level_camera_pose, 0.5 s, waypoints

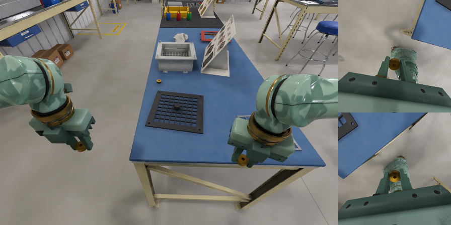R 192 365 181, 1 100 0, 91 -1 -41, 27. L -238 357 219, 0 100 -1, 100 0 -1, 27. Base. Head 0 46. Camera 551, 0 72 69, 100 0 0
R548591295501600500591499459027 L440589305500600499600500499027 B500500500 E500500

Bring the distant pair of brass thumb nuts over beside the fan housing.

R548591295501600501591500459000 L441589305500600499600500499000 B500599500
